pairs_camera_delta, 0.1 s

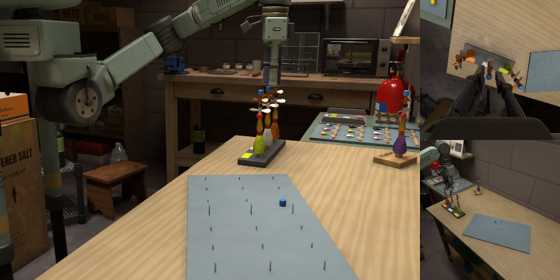R 158 -155 1042, 0 97 25, -3 25 -97, 22. Base. Camera 310, 0 -97 -25

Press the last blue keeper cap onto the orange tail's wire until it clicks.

position x=+8 y=-1 z=-26 rotation rx=+0.0 ry=-6.3 rz=-1.6
